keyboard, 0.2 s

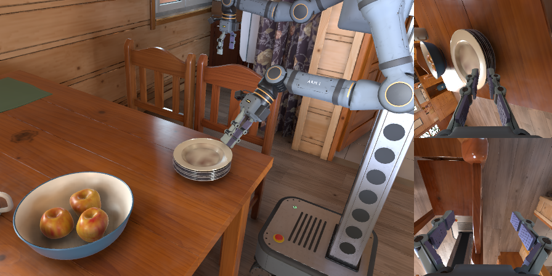R 114 435 1530, 0 100 0, 50 0 86, 106. L 97 501 840, -57 73 -36, 62 68 39, 18. Camera 574, 3 51 86, 100 -6 0

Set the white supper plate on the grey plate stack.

L> d10 r2 w6
